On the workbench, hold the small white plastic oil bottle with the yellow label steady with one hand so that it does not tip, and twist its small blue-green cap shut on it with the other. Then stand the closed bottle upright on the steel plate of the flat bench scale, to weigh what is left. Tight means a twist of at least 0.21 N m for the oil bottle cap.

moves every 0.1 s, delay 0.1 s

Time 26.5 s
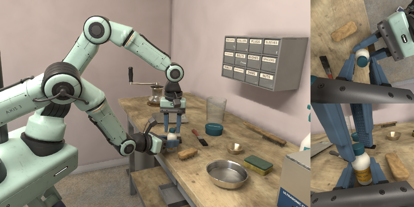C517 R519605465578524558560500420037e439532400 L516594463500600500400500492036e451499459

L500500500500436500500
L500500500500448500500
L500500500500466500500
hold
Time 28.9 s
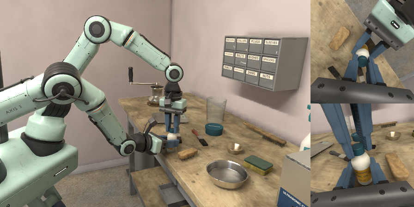C517 R518605465578524558560500420037e439532400 L516594463500600500421500561023e451498465

L500500500500571500500
L500500500500572500500
L500500500501572500500
L500500500501571500500
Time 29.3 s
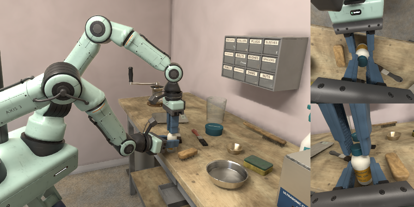C517 R518605465578524558560500420037e439532400 L516594463500600500485500599023e451499468

L500500500501571500500
L500500500500571500500
L500500500500571500500
L500500500500571500500
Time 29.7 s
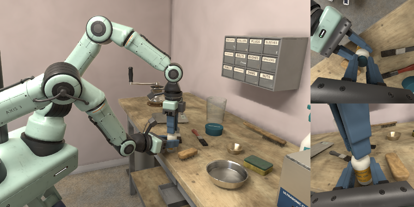C517 R518605465578524558560500420037e439532400 L516594463500600500557500582023e451499470

L500500500501571500500
L500500500501572500500
L500500500500572500500
L500500500500570500500
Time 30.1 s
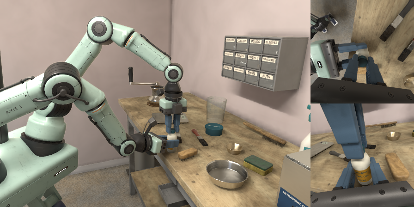C517 R518605465578523558560500420037e439532400 L516594463499600500598501520023e451500472

L500500501500564500500
L500500500500555499500
L500500500500542499500
L500500500500531499500
